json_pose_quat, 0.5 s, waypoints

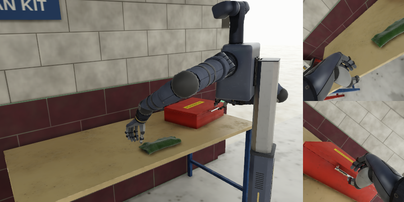R 280 -521 143, 63 -15 -76, 74 -17 65, 26, tips 15 27 124, 21 67 125, 4 67 125, -13 68 121, -28 70 110. L 431 372 195, -1 1 -100, -92 39 1, 24, tips 15 -27 124, 21 -66 125, 4 -66 125, -12 -67 121, -28 -69 109. Base. Camera -227 1323 697, 50 -83 -25, -86 -50 -4
{"right": {"position": [0.280, -0.521, 0.143], "rotation": [0.270, 0.735, 0.584, 0.213], "gripper": 0.026, "thumb": [0.015, 0.027, 0.124], "index": [0.021, 0.067, 0.125], "middle": [0.004, 0.067, 0.125], "ring": [-0.013, 0.068, 0.121], "little": [-0.028, 0.070, 0.110]}, "left": {"position": [0.431, 0.372, 0.195], "rotation": [0.001, 0.554, -0.833, -0.004], "gripper": 0.024, "thumb": [0.015, -0.027, 0.124], "index": [0.021, -0.066, 0.125], "middle": [0.004, -0.066, 0.125], "ring": [-0.012, -0.067, 0.121], "little": [-0.028, -0.069, 0.109]}, "base": [0.000, 0.000, 0.000]}

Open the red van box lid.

{"right": {"position": [0.306, -0.527, 0.110]}, "left": {"index": [0.021, -0.067, 0.125]}}
